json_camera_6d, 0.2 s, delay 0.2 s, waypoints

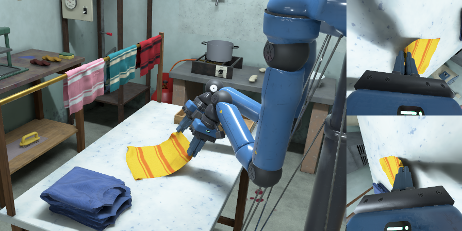R 29 59 1603, -62 76 19, 75 52 41, 2. L 70 136 1423, -45 84 30, -86 -34 -37, 8. Base. Camera 759, 5 -92 -39
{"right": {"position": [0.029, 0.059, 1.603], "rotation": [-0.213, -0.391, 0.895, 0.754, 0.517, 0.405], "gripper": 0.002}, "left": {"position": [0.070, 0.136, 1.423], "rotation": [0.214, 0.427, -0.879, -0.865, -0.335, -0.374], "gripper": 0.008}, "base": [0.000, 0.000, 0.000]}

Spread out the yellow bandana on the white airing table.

{"right": {"position": [0.071, 0.090, 1.627], "rotation": [-0.213, -0.393, 0.894, 0.802, 0.453, 0.390], "gripper": 0.001}, "left": {"position": [0.110, 0.168, 1.447], "rotation": [0.208, 0.443, -0.872, -0.893, -0.278, -0.354], "gripper": 0.005}, "base": [0.000, 0.001, 0.000]}
